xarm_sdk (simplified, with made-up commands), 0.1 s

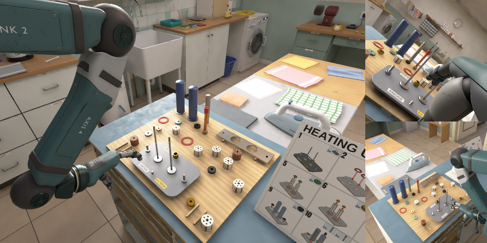R 348 30 104, 46 6 -89, 89 -1 46, 96, tips 15 -12 123, 21 106 124, 4 106 125. Base. Camera 204 -392 592, 55 58 -60, 72 -69 -2
arm.set_servo_cartesian([348.3, 29.7, 104.2, 152.7, -3.0, 91.1])
arm.set_gripper_position(850)
arm.move_thumb(15.0, -12.1, 123.1)
arm.move_index(21.2, 105.6, 124.3)
arm.move_middle(4.0, 106.3, 125.3)
base.move(0.0, 0.0, 0.0)

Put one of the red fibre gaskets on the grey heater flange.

arm.set_servo_cartesian([379.5, 28.3, 138.5, 157.4, -2.5, 90.3])
arm.move_thumb(15.0, -12.0, 123.1)
